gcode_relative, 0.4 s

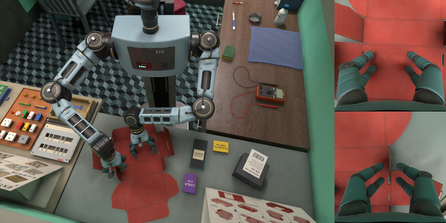R 521 -170 849, 13 3 -99, 24 -97 0, 26, tips 19 -21 131, 19 21 131, -19 21 131, -19 -21 131. L 433 -50 826, 44 14 -88, 28 -96 -1, 69, tips 19 43 131, 19 -42 131, -19 -42 131, -19 43 131. Base. Camera 748 104 1834, -47 -4 -88, -3 100 -3

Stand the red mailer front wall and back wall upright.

T1 G91 G1 X1.9 Y0.4 Z0.5
T2 G91 G1 X-0.3 Y0.0 Z0.2 A0.0 B0.0 C0.0 S69.1
